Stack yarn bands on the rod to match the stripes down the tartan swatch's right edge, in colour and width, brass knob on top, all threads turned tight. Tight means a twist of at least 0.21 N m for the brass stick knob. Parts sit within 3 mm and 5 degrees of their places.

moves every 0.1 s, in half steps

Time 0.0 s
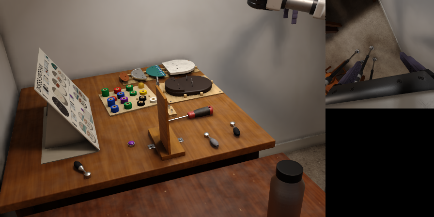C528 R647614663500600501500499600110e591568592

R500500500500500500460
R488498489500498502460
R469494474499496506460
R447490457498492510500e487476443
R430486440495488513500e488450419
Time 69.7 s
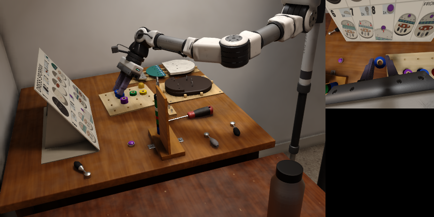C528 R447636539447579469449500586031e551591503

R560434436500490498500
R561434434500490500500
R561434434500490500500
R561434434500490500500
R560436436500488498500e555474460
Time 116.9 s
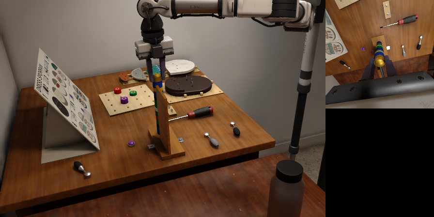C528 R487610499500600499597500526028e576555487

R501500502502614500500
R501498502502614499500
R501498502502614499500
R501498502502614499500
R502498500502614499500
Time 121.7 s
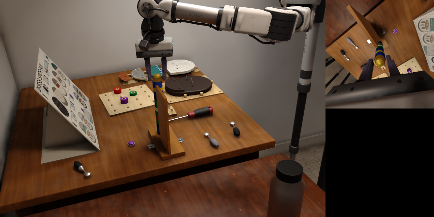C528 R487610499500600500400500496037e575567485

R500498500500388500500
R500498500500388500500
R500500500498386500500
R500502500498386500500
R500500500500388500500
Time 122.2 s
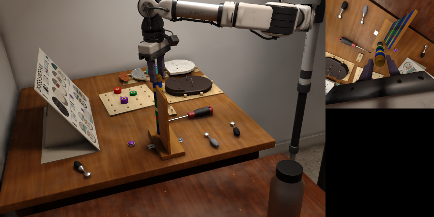C528 R487609500499600499455499411037e576563485

R500500498500388500500
R500500498500386498500e500494502
R500498500498386500500
R500500502498386500500
R500500500498388500500
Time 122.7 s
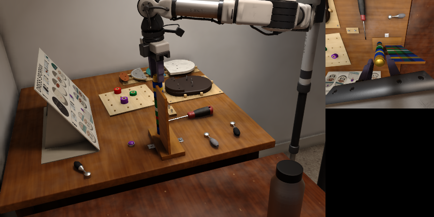C528 R487609499500600499548499412037e576560486

R500500500500388500500
R500500500500386500500
R502500500500386498500
R500500500499388498500
R500500500498388500500
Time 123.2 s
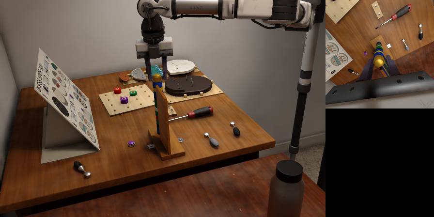C528 R487609499501600500600499509037e576555487

R500500500498386500500
R500498500500386500463e501488504
R500498502500388500500
R500500500500412498500
R500500500500458498500
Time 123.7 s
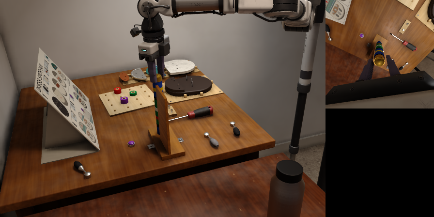C528 R487609499500600501546499589034e577551489

R500500500500514500500
R500500502500570500500
R500500502500604500500
R500500502502614500500
R501500502502614500500
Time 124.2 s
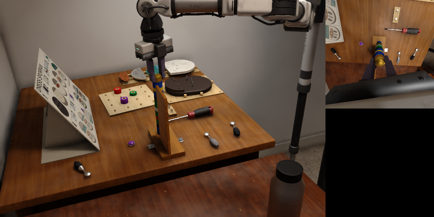C528 R487609499501600500583500555026e576554488

R501500502502614500500
R501500502504614501500
R501500502504614501500
R501500502504614501500
R503500503502616500500
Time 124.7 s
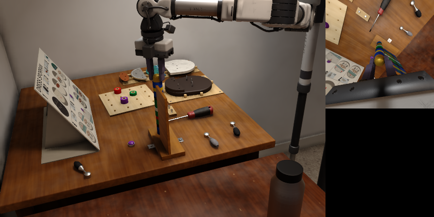C528 R486609499500600499583499445026e576559486

R503500503502616500500
R504500501502614500500
R504500501502614500500
R504500501502614499500
R504500501502614499500
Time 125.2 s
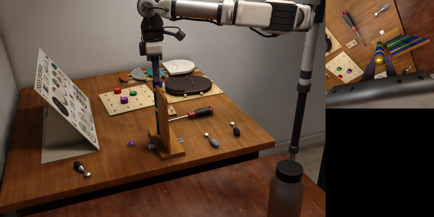C528 R486609499499600498492498400026e576562485

R504500501502614499500
R504500499502614499500
R504500499502614499500
R502500499502614499500
R502500499502614499500
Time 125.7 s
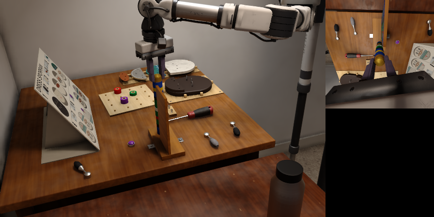C528 R486609500499600499414498450026e576566485

R502500499502614499500
R502500499502612499500
R502500500502616499500
R501500502500618500500
R502500500500592502500
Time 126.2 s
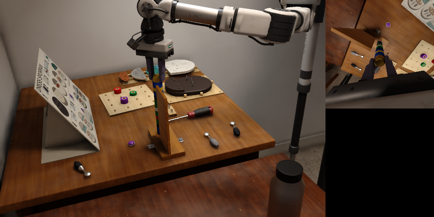C528 R487609499500600501414500551028e575568485

R502500500500544500500
hold
R500500500500504500500
hold
hold
R500500500500546500500
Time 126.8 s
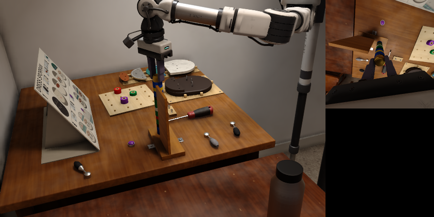C528 R487609500500600500435500576028e575569485

R500500500502590500500
R500500500502606500500
R500500500501600502500
R500500500501562502500
R502500500500524500500
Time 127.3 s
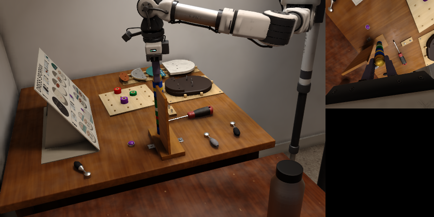C528 R487609499500600500503500600028e574570485

hold
hold
R500500500
hold
R500500500502502500523
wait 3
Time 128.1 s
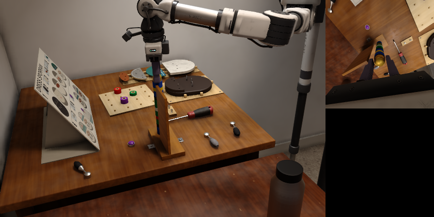C528 R487609499500600500504500600041e574570485

R500500500500502500500
hold
R500490500
R500472500
R505452503
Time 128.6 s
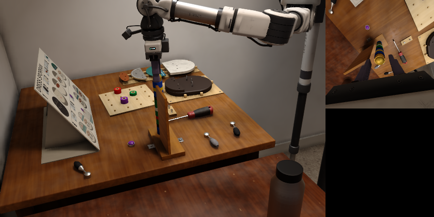C528 R487607499500600501505499600050e574568485

R517438508e511448505
R536444515e528448496
R556462524
R558482526
R543492518
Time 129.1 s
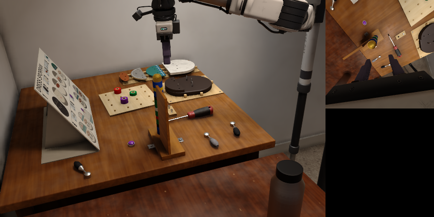C528 R497595504500600500505500600050e582560483

R526496512
hold
hold
hold
hold
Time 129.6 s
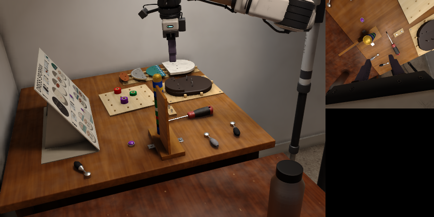C528 R500594506500600501505499600050e585559482

hold
R500502500
hold
hold
hold
hold
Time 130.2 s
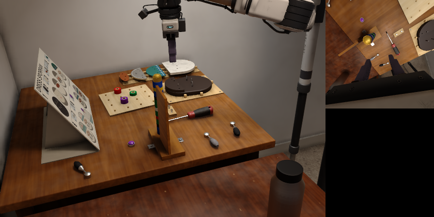C528 R500595506500600501505499600050e585560482

hold
hold
hold
hold
hold
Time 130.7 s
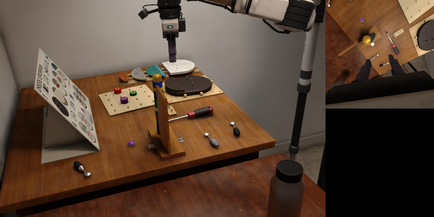C528 R500595506500600501505499600050e585560482

done
